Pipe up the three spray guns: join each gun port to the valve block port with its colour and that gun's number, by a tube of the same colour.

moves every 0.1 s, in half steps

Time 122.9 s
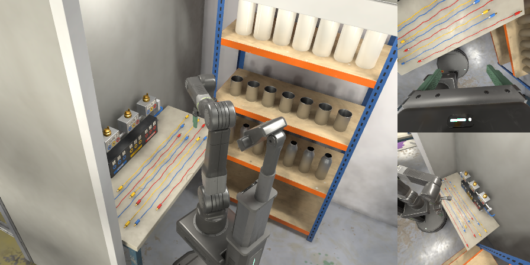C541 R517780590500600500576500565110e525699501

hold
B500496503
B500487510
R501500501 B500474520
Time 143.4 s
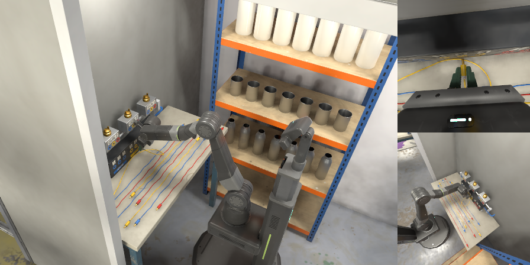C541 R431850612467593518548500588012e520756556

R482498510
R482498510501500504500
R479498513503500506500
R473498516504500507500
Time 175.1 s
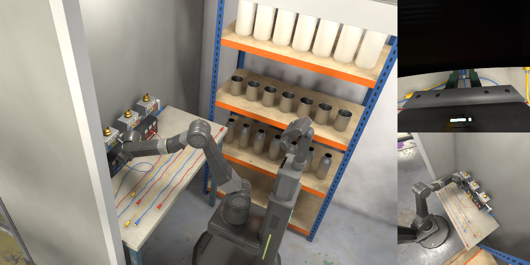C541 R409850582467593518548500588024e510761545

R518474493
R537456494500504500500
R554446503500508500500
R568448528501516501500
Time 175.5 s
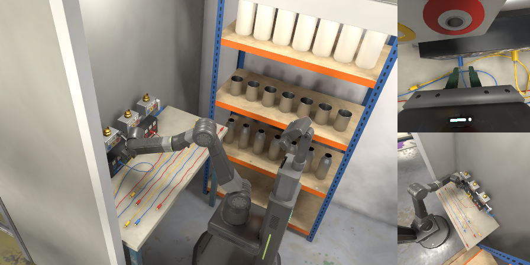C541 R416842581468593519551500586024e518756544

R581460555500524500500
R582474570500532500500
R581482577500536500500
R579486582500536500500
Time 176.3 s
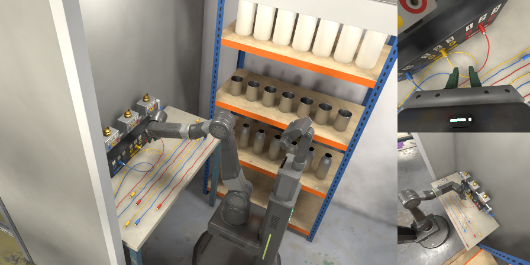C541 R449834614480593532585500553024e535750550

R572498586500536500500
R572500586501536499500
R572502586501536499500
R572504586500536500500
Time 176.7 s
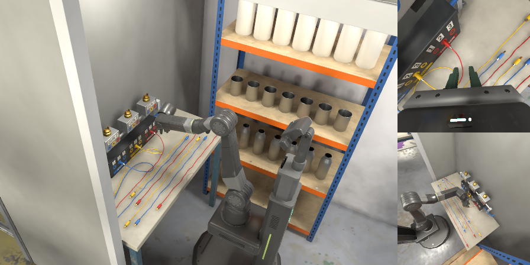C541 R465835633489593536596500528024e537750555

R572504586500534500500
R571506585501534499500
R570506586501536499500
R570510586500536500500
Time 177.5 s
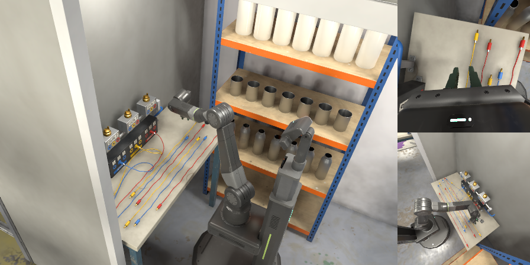C541 R495840671509593536597500475024e534756575

R567524580503534500500
R561528572500530500500
R554532565500524500500
R543532548501514499500
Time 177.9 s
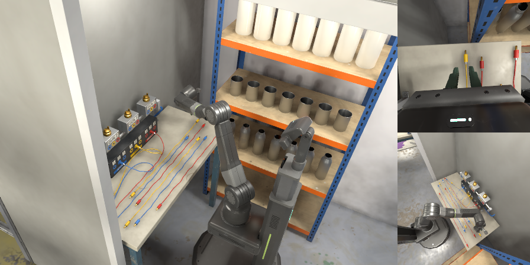C541 R508846688517593533589500454024e533763588

R530530532501506499500
R517522517
R507514507501502501500
R503506500
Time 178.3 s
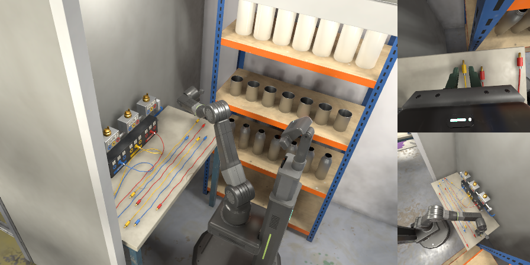C541 R512852693518593532587500451024e532766593

hold
hold
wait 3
R499498496
hold
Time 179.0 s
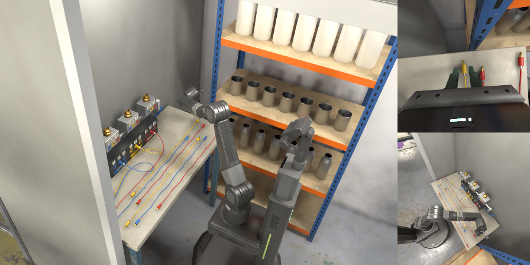C541 R512852693518593533587500451024e532766593

hold
hold
R500506497
R500518497
R500532497
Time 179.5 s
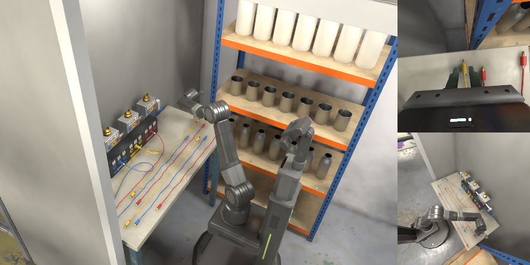C541 R512855693518593533587500451024e532766593

R500540497
R500536497
R501528496
R500516497501502499500
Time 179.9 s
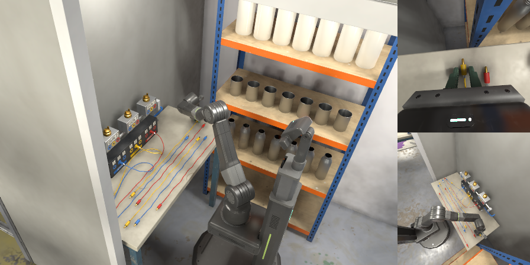C541 R512863693518593533587500451024e531768596

R501508499
R501502499500500500500
hold
R500498497
R500498497500500500476
hold
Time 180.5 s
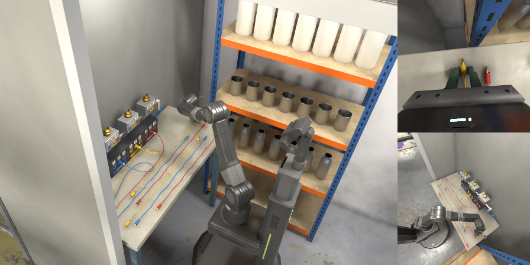C541 R512863693519593532587500450024e530769596

hold
hold
hold
hold
R500496497
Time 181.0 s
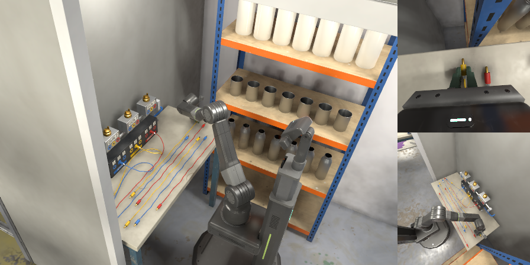C541 R512863693519593532587500450012e530769596

R500486497
R500474497
R499460493
R496450490
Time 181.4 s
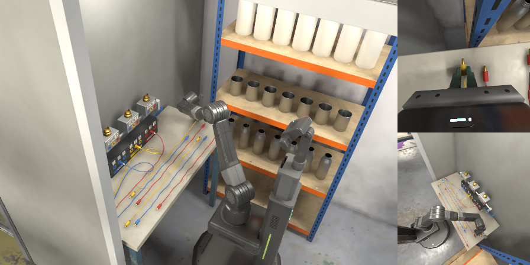C541 R512859692519593532587500450012e531767594

R494454489
R496466490
R497480492
hold
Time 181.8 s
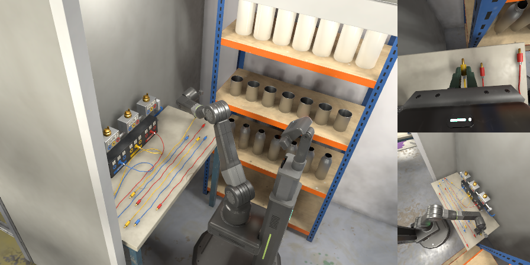C541 R511851690519593532587500450012e532765591

hold
hold
R496492490
R487486479500496500500
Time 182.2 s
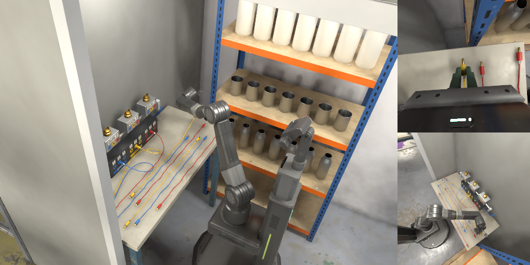C541 R510851689519593532587500451012e532765591

R473478462500488500500
R462472448500480500500
R457472441500472500500
R457478441500466500500
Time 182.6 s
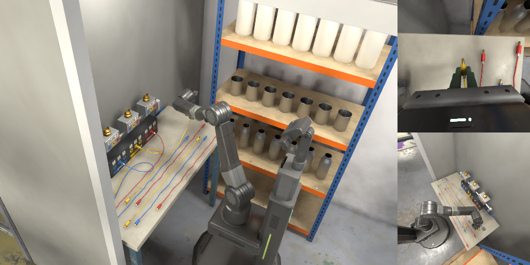C541 R502846678513593535594500466012e533760582

R456482442500464500500
R455484441500464500500
R455486438499464501500
R455488438499464501500
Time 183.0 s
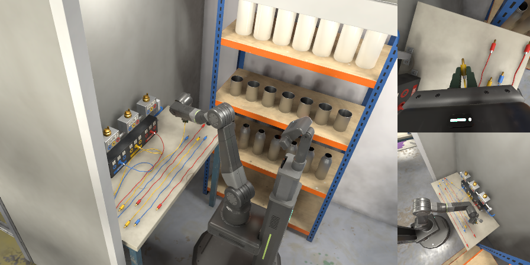C541 R492843666503593537600500493012e535755572

R456490439500464500500
R456492439500464500500
R455492438500464500500
R453492439499464501500
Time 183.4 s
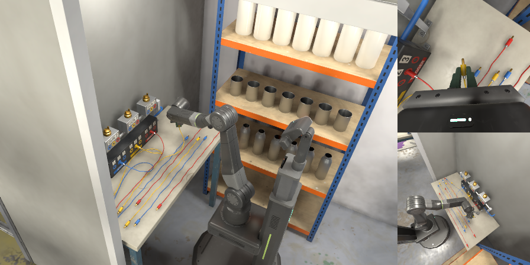C541 R482841652493593537598499521012e537752564

R453496439499464501500
R453496439500466500500
R450496439500466500500
R450498439499464501500
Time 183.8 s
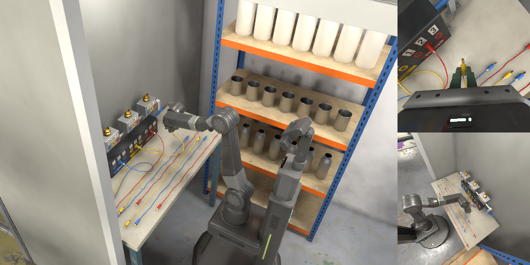C541 R471840639483593534589499546012e539750558

R452500441499464501500
R450502442500464500500
R447504445500464500500
R445506448500464500500
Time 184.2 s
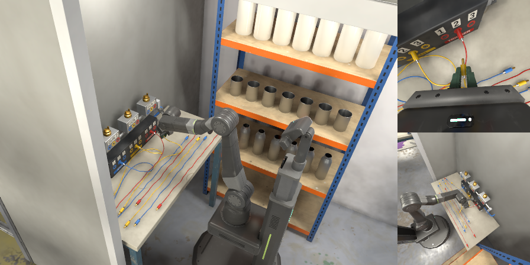C541 R460841627475593528573499568012e538750555

R442508451499464501500
R440512455499464501500
R438520466500468500500
R436524479500472500500
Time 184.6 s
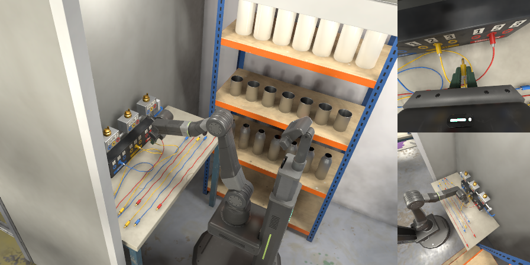C541 R446845619469593520554499584012e532752555

R445528493499482501500
R459524507500492503500
R475516511
R487508507500498500500
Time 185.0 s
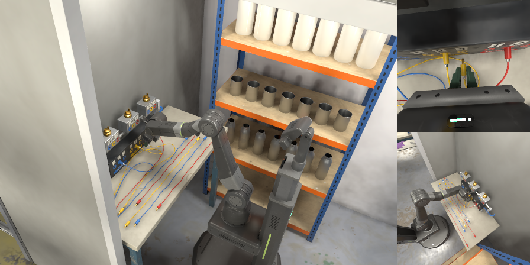C541 R438850620467593518548500588012e524755558

R496502504
hold
hold
hold
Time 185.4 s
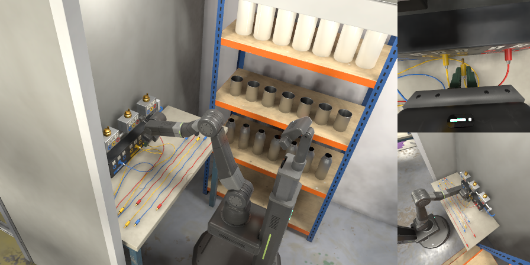C541 R437850620467593518548500588012e523756559

hold
hold
R503500500
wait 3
R494498503
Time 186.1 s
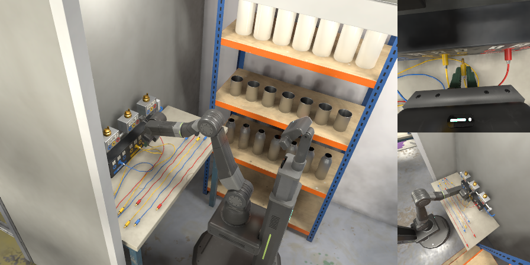C541 R437850620467593518548500588012e523756559

R487498507
R482498510
R482498510501500501500
R482498510503500503500
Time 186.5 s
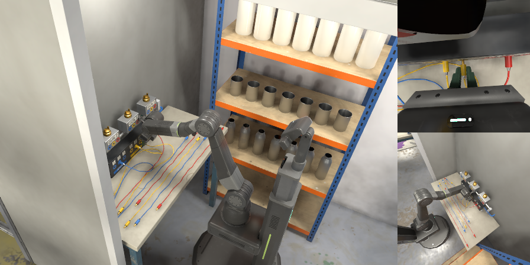C541 R434851622467593518548500588012e520757560

R480496511503500506500
R475496514
R473496516504500507500
R473496516
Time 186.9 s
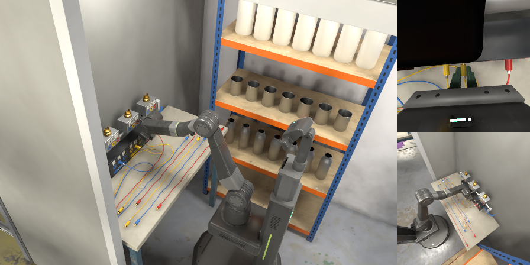C541 R432851623468593518548500588012e518759562

R472496517
hold
R475498514
hold
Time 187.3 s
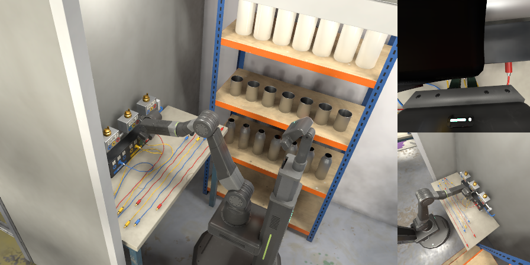C541 R431850624467593518548500588012e517759562

hold
R492498506503502506500
R503498500501502501500
R507498496500500500500
R507498496
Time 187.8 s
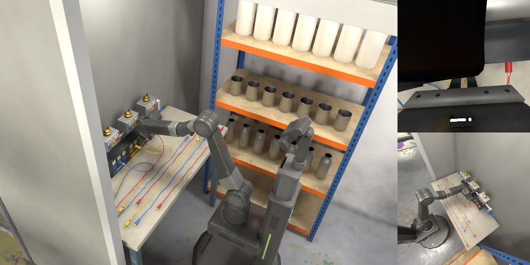C541 R431850624467593518548500588012e518759561

R507498496
hold
hold
R507498496500500500512
R506498497
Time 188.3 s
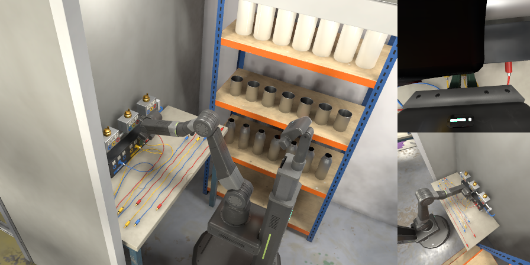C541 R431850624467592518548500588013e518758561

hold
hold
hold
hold
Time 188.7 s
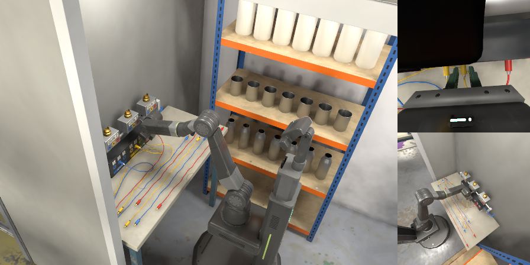C541 R432850623467593518548500588024e519758561

hold
hold
R507488496
R517476491500502500500
R535458490500506500500
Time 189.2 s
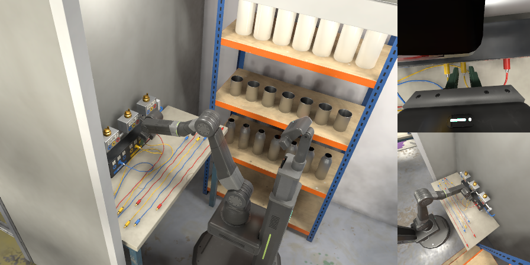C541 R433848623467593518548500587024e521757560

R551446491500510500500
R565448505500520500500
R571460522500532500500
R572472535500536500500
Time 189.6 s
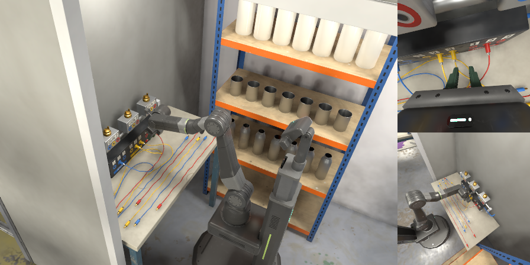C541 R446838624470593523561500579024e532752556

R572480541500536500500
R569486544500536500500
R569490546501538499500
R569494546501538499500
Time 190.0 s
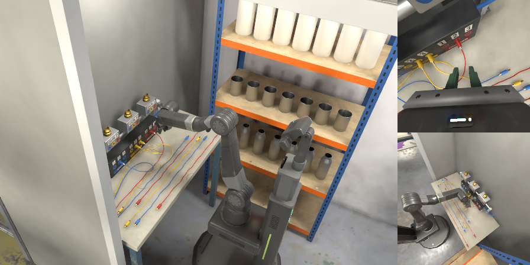C541 R461835634478593530581500559024e538750556

R568496548500536500500
R567498549500536500500
R567500549500536500500
R567502549500536500500
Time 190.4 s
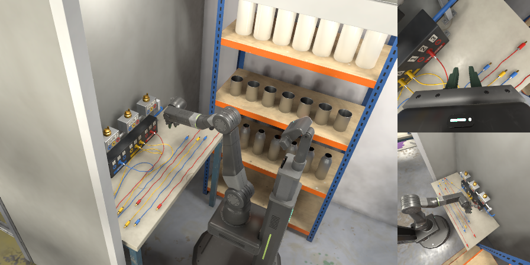C541 R476834645486593535594500535024e540750558

R567504549500536500500
R567504549501536499500
R565506551501536499500
R565508551501536499500
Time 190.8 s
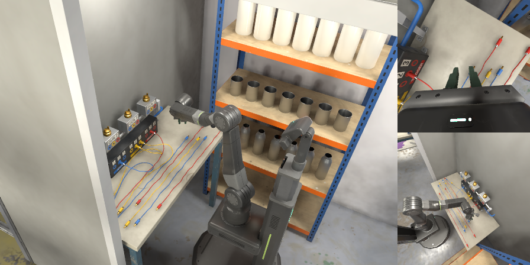C541 R490836656497593538600500509024e541751563

R565512548500536500500
R565514548500536500500
R564516549500538500500
R562518548501538499500
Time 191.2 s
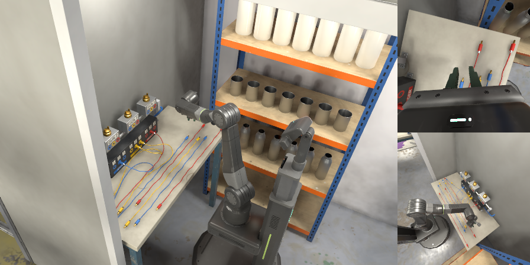C541 R504839667507593537598500481024e540753570

R562524545501536499500
R560530542500534500500
R555534538500530500500
R544536530501522499500
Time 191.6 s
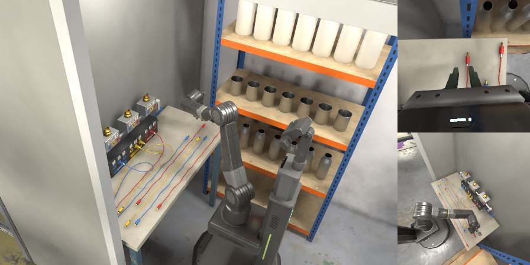C541 R515845676515593534591500459024e539756579

R531532520501512499500
R518524510500506500500
R510514504
R503506500
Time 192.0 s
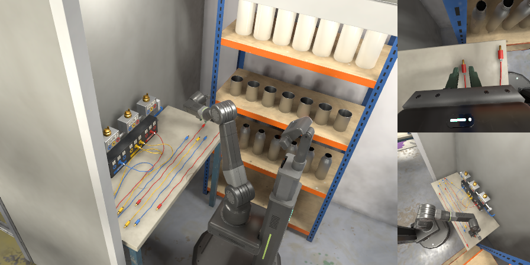C541 R521852681519593532587500451024e539758583

R501502499
hold
hold
R500496497
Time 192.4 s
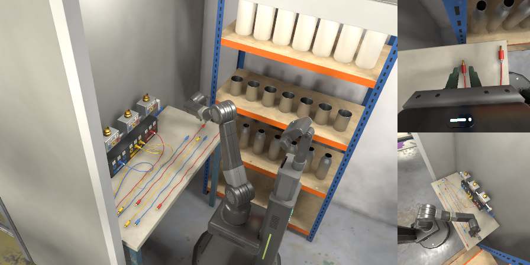C541 R522852681519593532587500451024e539759584

hold
R499496496
R499496496
hold
hold
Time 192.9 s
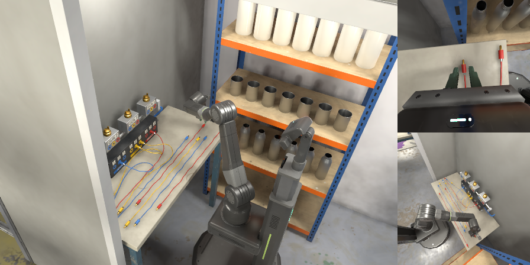C541 R521852681519593532587500451024e539758583

R500508497
R500520497
R501534499
R501540499
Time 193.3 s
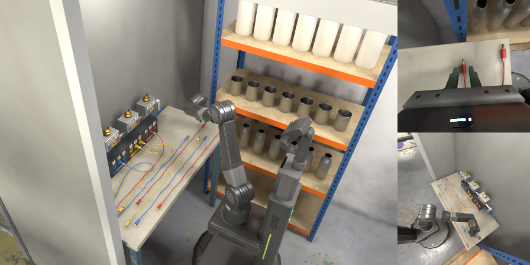C541 R521856681519593532587500451024e538759585

R501538499
R500530497
R500516497
R500506497
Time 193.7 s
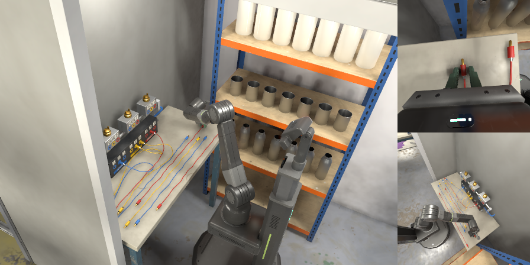C541 R521863681519593532587500451024e537761587

R501502499
hold
hold
R500498497501502501476
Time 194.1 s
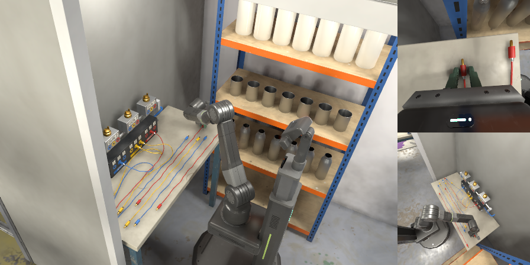C541 R521863681519593532587500451024e536761588

hold
R500498497500500500500
hold
hold
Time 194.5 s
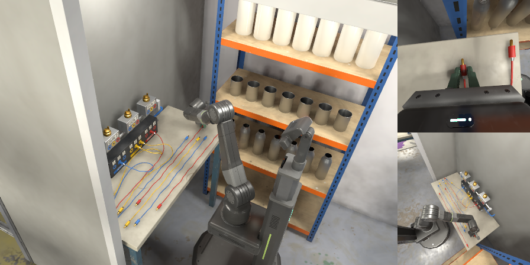C541 R521863681518593532587500450013e536761587

hold
R500496497
R500486497
R500472497
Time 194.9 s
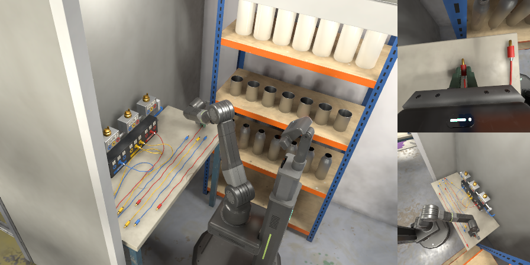C541 R521862681519593532587500450012e537761587

R499460493
R496452490
R496454487
R497464489
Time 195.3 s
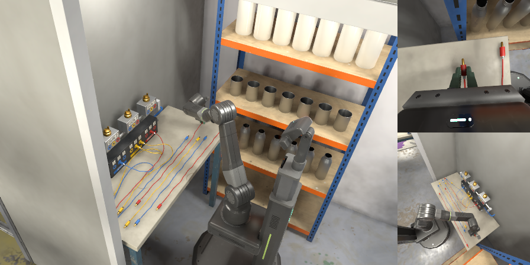C541 R520853679518593532587500450012e538758583

R499480493
hold
hold
R500498497
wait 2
R501500499
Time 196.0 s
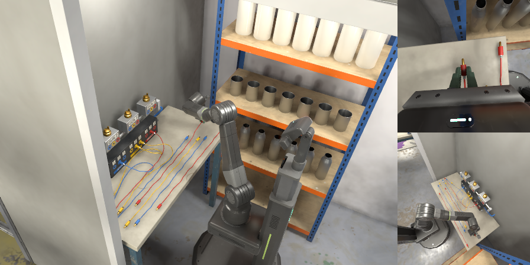C541 R520851678519593532587500450012e539758582

hold
hold
hold
R493490490500498500500
